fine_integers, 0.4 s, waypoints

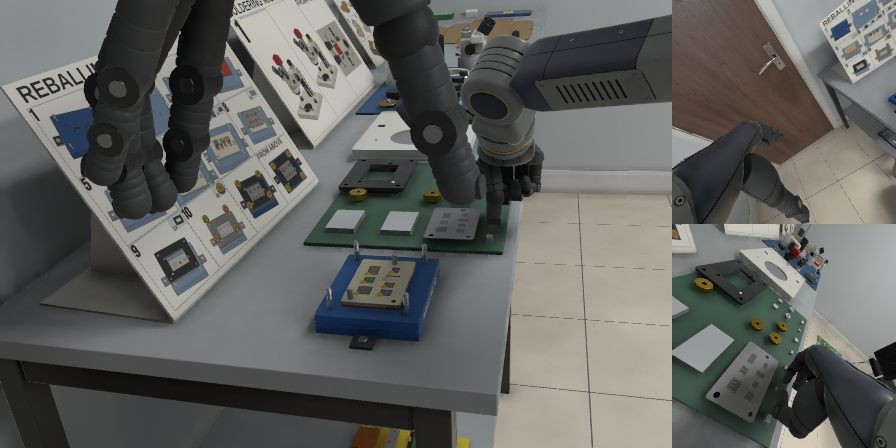R 337 -292 16, 0 1 -100, 1 -100 -1, 2, tips 18 34 106, 18 60 108, 7 44 74, -10 40 66, -21 39 60. L 362 290 302, 0 0 -100, -100 0 0, 96, tips 15 12 123, 21 -106 124, 4 -106 125, -13 -107 122, -28 -104 102. Base. Camera 272 521 390, 30 -86 -41, -95 -29 -9
33735,-29245,1597,-31335,-82,46,231,1755,3422,10626,1812,5950,10792,661,4356,7393,-997,4009,6609,-2106,3862,6004,36231,28997,30235,22210,-22204,-43,9600,1505,1199,12308,2109,-10567,12423,401,-10621,12530,-1254,-10690,12154,-2814,-10437,10222,0,0,0

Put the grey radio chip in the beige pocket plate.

33765,-29219,989,-31332,-77,50,263,1757,3429,10626,1781,5910,10803,653,4384,7369,-1005,4024,6584,-2117,3912,5965,36244,28980,30236,22216,-22210,-34,9600,1505,1199,12308,2109,-10567,12423,401,-10621,12530,-1254,-10690,12154,-2814,-10437,10222,5,5,2
